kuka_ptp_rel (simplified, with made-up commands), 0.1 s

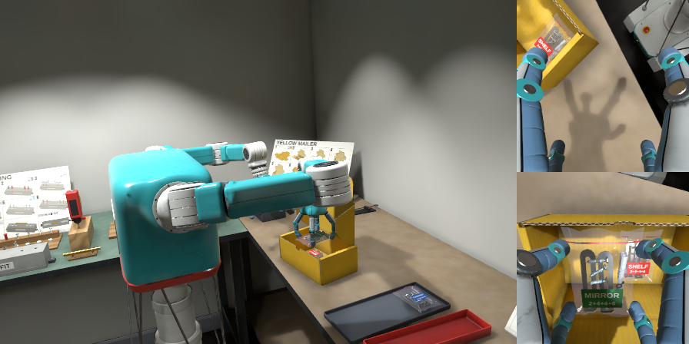R joints 89 45 -80 103 94 -82 21, 440 -126 937, 0 -1 -100, 60 80 -1, 85, tips 0 -50 123, 48 0 123, 0 49 123, -50 0 123. L joints 71 49 -58 121 86 -80 94, 382 88 962, 5 -33 -94, -99 -17 1, 126, tips 0 73 123, 73 0 123, 0 -73 123, -73 0 123. Torso joints 427. Base. Camera -112 -1151 1461, 34 91 -26, 93 -37 -8

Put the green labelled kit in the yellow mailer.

R: PTP_REL {A1 -1.56, A2 -0.47, A3 -0.74, A4 -1.06, A5 -1.53, A6 1.20, A7 -0.85}
R: GRIP(70.1)
L: PTP_REL {A1 0.02, A2 0.00, A3 0.01, A4 0.08, A5 -0.02, A6 -0.02, A7 0.09}
